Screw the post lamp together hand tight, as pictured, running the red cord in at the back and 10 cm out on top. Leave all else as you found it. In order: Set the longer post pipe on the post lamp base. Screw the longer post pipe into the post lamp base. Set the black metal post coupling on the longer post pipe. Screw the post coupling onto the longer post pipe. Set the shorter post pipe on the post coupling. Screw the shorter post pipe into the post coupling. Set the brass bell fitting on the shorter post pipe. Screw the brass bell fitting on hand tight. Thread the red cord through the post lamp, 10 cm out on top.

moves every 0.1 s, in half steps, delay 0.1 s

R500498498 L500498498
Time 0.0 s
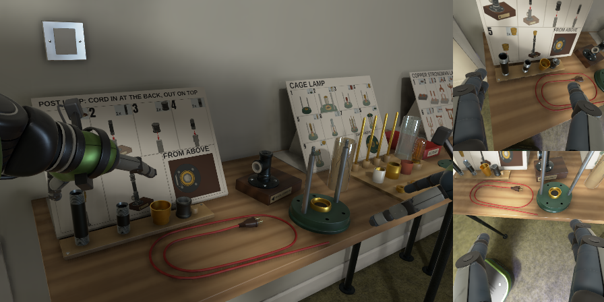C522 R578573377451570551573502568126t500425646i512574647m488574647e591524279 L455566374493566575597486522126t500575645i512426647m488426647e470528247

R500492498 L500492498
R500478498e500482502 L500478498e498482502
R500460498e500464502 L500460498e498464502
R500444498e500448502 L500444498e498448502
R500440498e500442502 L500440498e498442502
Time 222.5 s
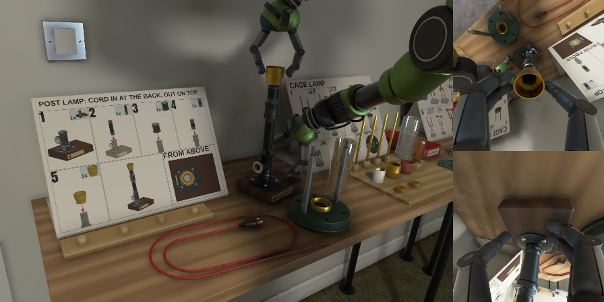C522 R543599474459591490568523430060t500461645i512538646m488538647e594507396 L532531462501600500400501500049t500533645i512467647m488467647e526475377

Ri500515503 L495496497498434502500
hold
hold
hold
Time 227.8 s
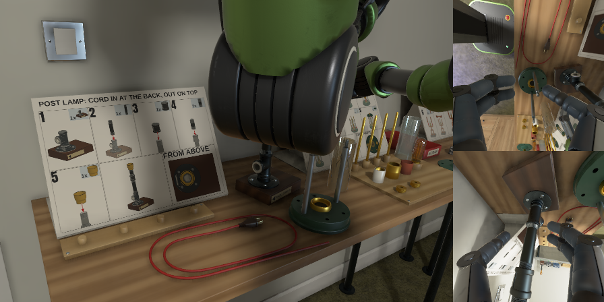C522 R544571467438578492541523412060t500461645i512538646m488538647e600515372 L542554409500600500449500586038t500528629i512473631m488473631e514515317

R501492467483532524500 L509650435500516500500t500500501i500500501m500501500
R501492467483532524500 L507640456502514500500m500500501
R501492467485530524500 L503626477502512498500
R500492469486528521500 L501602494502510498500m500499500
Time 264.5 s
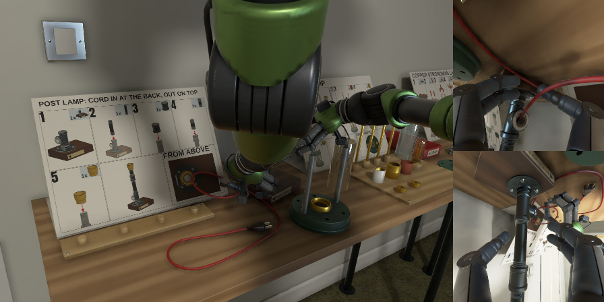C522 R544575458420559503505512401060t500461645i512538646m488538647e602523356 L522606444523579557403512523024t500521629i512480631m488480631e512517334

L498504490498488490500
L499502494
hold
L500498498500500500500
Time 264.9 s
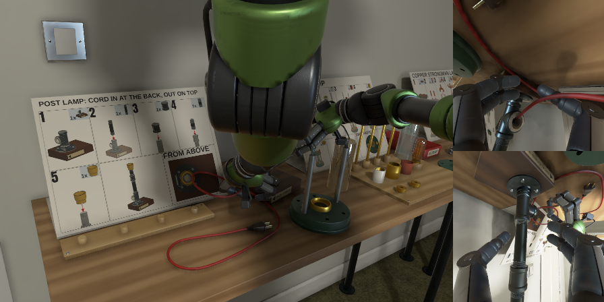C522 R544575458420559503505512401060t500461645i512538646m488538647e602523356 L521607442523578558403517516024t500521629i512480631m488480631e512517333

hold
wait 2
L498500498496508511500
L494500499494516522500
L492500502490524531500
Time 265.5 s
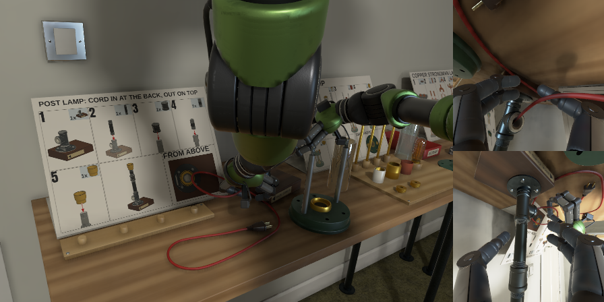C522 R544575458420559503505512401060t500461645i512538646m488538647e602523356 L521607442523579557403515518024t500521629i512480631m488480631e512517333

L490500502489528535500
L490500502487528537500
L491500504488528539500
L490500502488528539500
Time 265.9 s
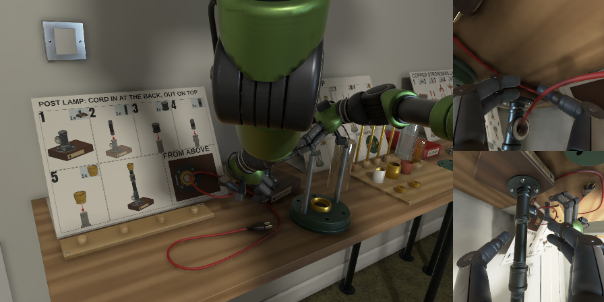C522 R544575458420559503505512401060t500461645i512538646m488538647e602523356 L520607443515586549405498532024t500521629i512480631m488480631e513516336

L492500502490530539500
L492500502490530539500
L492500500489528537500
L489488496490524531500
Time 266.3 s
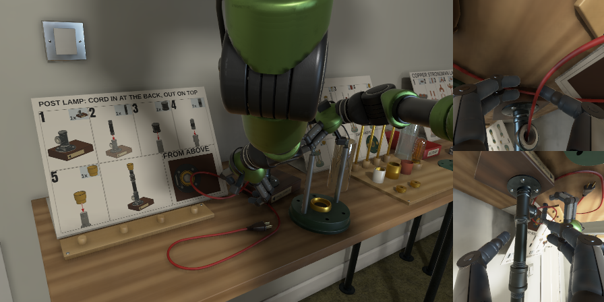C522 R544575458420559503505512401060t500461645i512538646m488538647e602523356 L518608443503591542414481547024t500521629i512480631m488480631e515514340

L488476492492518522500
L490472490495512513500
L494478491498506509500
L496488493
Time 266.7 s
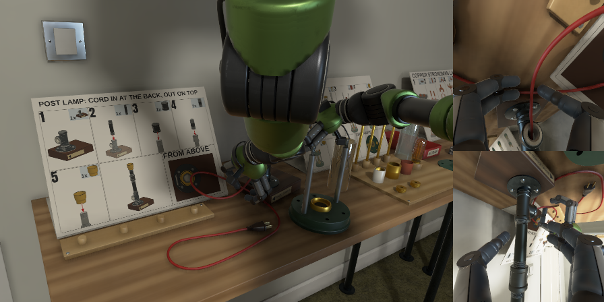C522 R544575458419559503505512401060t500461645i512538646m488538647e602523356 L516605443496592538421474556024t500521629i512480631m488480631e515515339

hold
hold
hold
L496500501507506496500t500495500i500505500m500505500
L493502504513510493500
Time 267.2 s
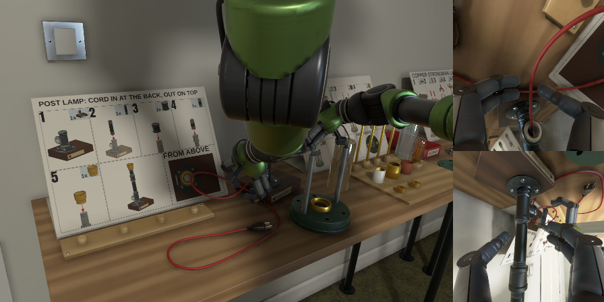C522 R544575458419559503505512401060t500461645i512538646m488538647e602523356 L516604442495592538422473556024t500521629i512480631m488480631e515515337

L490502502t500495500i500505500m500505500
Lt500495500i500505500m500505500
Lt500495500i500505500m500505500
Lt500495500i500505500m500505500
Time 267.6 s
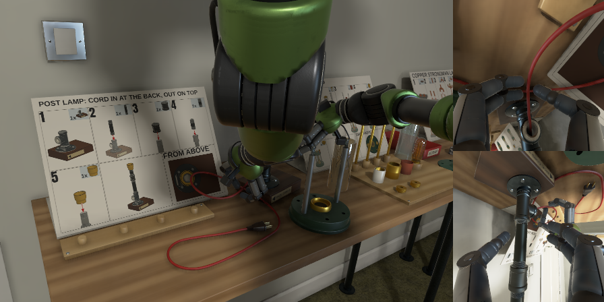C522 R544575458420559503505512401060t500461645i512538646m488538647e602523356 L515605443499590543424472558011t500515629i512486631m488486631e513516335

L500498498502500500500t500495500i500505500m500505500
Lt500495500i500505500m500505500
Lt500495500i500505500m500505500
Lt500494500i500506500m500505500
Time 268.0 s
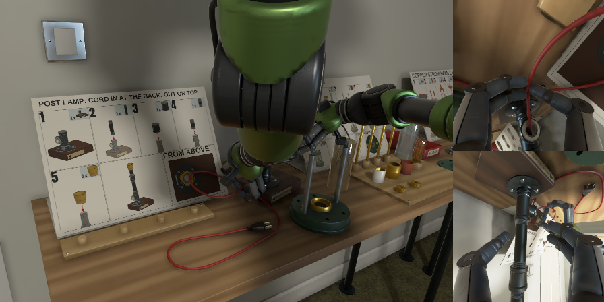C522 R544575458419559503505512401060t500461645i512538646m488538647e602523356 L515605443500590544424471558001t500510630i512491631m488491631e513516335

Lt500499499i500506499m500506499
L500498500502502498500t500497498i500502498m500502498
L504498507506506489500t500494496i500504497m500504497
L508494517512512479500t500491495i500505496m500505496
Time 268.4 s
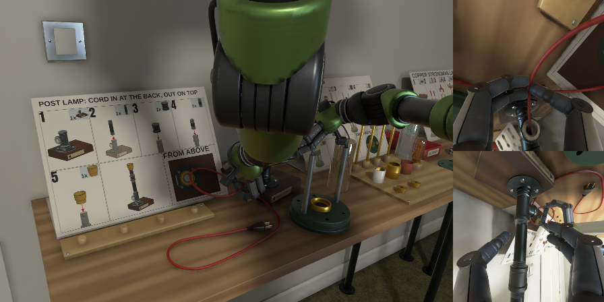C522 R544575458420559503505512401060t500461645i512538646m488538647e602523356 L515605443500590544424472558001t500510631i512492632m488492632e513517335

L513490522515516474500t500491495i500507496m500507496
L516486525517516474500
L518484527514516481500
L520480528510514490500
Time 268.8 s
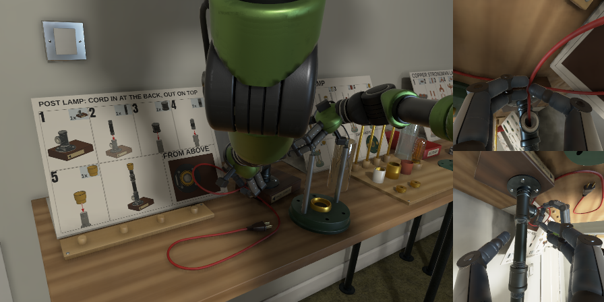C522 R544575458420559503505512401060t500461645i512538646m488538647e602523356 L517603447515585550425477562000t500509631i512492632m488492632e511517334

L522478528507514496500
L521480524506512499500
L516484517
hold
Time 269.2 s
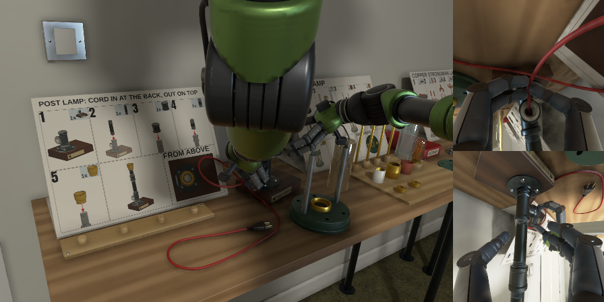C522 R544575458420559503505512401060t500461645i512538646m488538647e602523356 L521601451521583552429476566000t500509631i512492632m488492632e511516336

L503494503502502500500
hold
hold
hold
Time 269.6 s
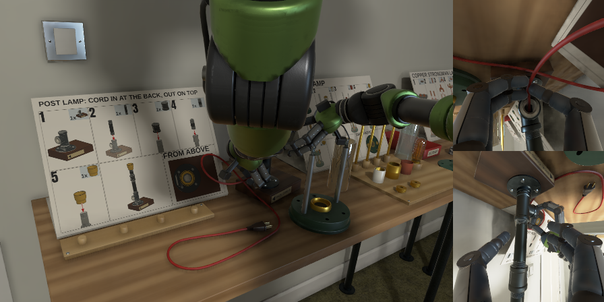C522 R544575458420559503505512401060t500461645i512538646m488538647e602523356 L521600452522582552430476567000t500509631i512492632m488492632e511516336

L499500496
L496502493498498502500t500497497i500502498m500502498
L487508478494490509500t500506499i500494499m500494499
L478514464487482517500t500511499i500489499m500488499
L471520451482476522500t500512499i500488499m500488499
L471522449481476525500t500508500i500492500m500492500
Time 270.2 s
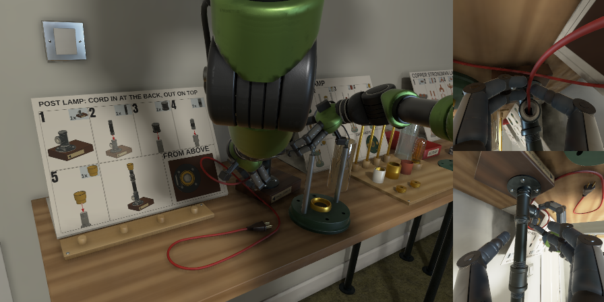C522 R544575458419559503505512401060t500461645i512538646m488538647e602523356 L520601450517584551428475565009t500514630i512488631m488488631e511516335

L477518460486480519500t500503500
L484512473491488514500
L491506486495492507500
hold
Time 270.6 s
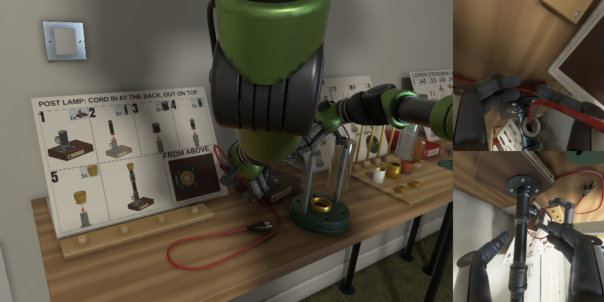C522 R544575458420559503505512401060t500461645i512538646m488538647e602523356 L516604444502589545424472559024t500521629i512480630m488480630e513517335

hold
hold
hold
hold
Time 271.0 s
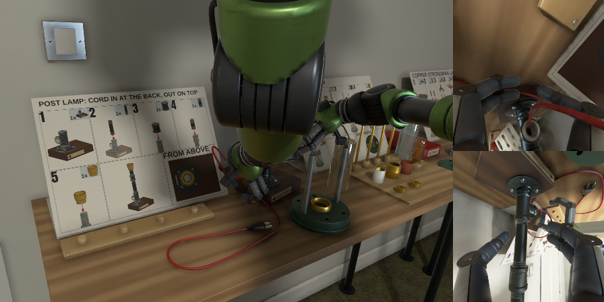C522 R544575458420559503505512401060t500461645i512538646m488538647e602523356 L515605443500590544424472558024t500521629i512480630m488480630e513516335

L497496503490504510500
L491496508482508520500
L489494515474510530500
L488492513472510531500
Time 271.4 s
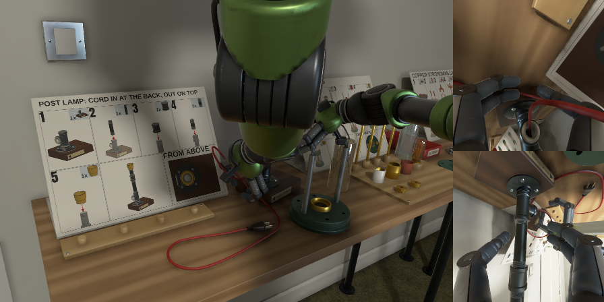C522 R544575458420559503505512401060t500461645i512538646m488538647e602523356 L514605444495592539427470561024t500521629i512480631m488480630e514516337

L490474502479508525500
L495458487
L498458480
L498468482
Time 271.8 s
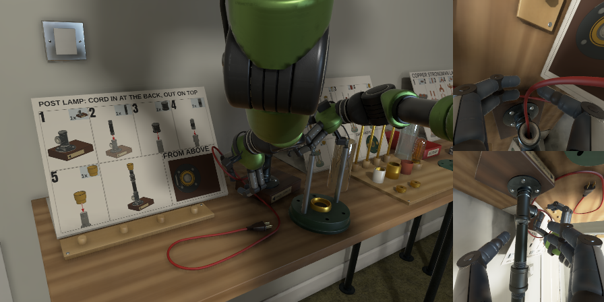C522 R544575458419559503505512401060t500461645i512538646m488538647e602523356 L513601444485594529433469568024t500521629i512480631m488480630e515513342

L499482488
hold
L500496498
hold
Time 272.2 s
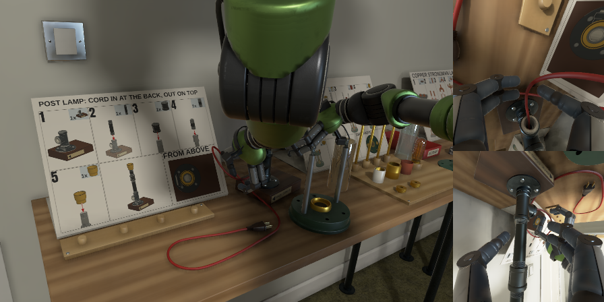C522 R544575458420559503505512401060t500461645i512538646m488538647e602523356 L513598442485595529434469568024t500521629i512480631m488480630e515515338

hold
hold
hold
hold
L502498498t500495500i500505500m500505500
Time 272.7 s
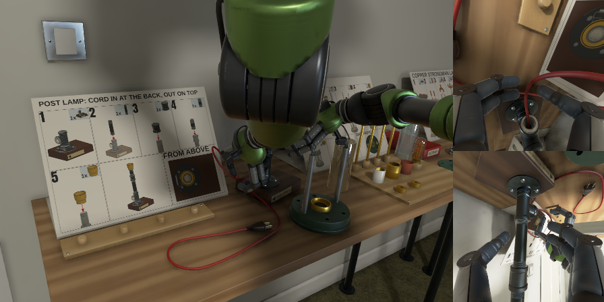C522 R544575458419559503505512401060t500461645i512538646m488538647e602523356 L513598443485595529434469568024t500521629i512480631m488480630e515515338

L502498498500502500500
Lt500495500i500505500m500505500
Lt500495500i500505500m500505500
L501498496t500495500i500505500m500505500
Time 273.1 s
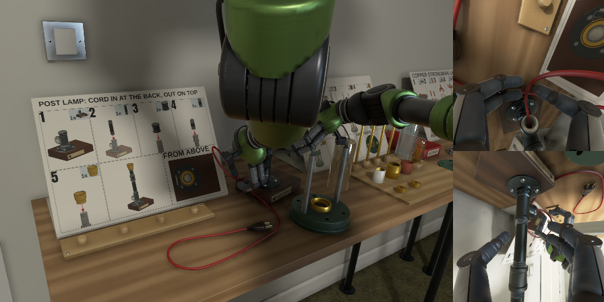C522 R544575458420559503505512401060t500461645i512538646m488538647e602523356 L513598443485595529434469568015t500517629i512484631m488484630e515515338

Lt500495500i500505500m500505500
Lt500495500i500505500m500505500
L500498498t500495500i500505500m500505500
Lt500495500i500505500m500505500
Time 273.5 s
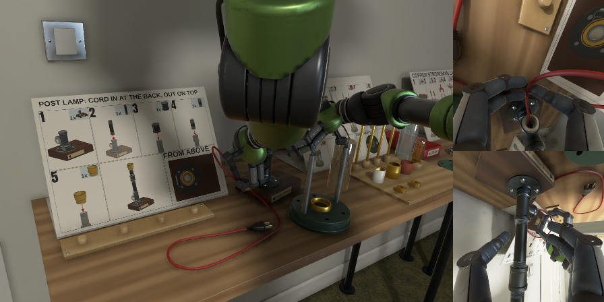C522 R544575458419559503505512401060t500461645i512538646m488538647e602523356 L513598442485595529434469568003t500511629i512490631m488490631e515515337

Lt500495500i500505500m500505500
Lt500499499i500506499m500506499
L500498498502500498500i500507499m500502499
L503504503510502490500t500496497i500503498m500503497
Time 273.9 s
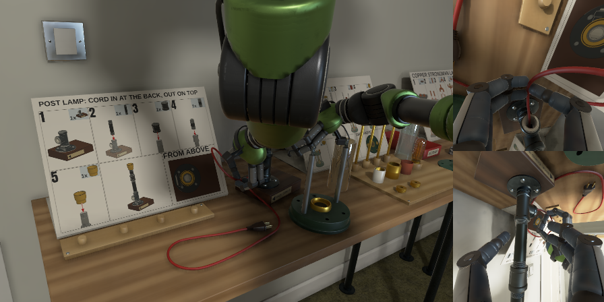C522 R544575458420559503505512401060t500461645i512538646m488538647e602523356 L513598442485595529434469568000t500509631i512492632m488492633e515515337

L506512509519502482500t500492496i500503497m500504497
L509516514527504474500t500490495i500504496m500506496
L512518516529504471500
L516516517528506469500
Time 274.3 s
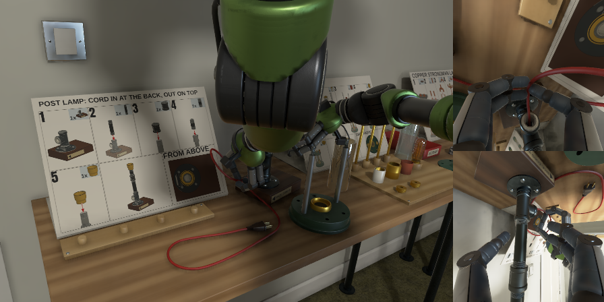C522 R544575458420559503505512401060t500461645i512538646m488538647e602523356 L514599444492593536432468567000t500509630i512493631m488492632e514516336

L519510521526508470500
L521502522520512471500
L523496524515514474500m500506497
L524492526512514477500
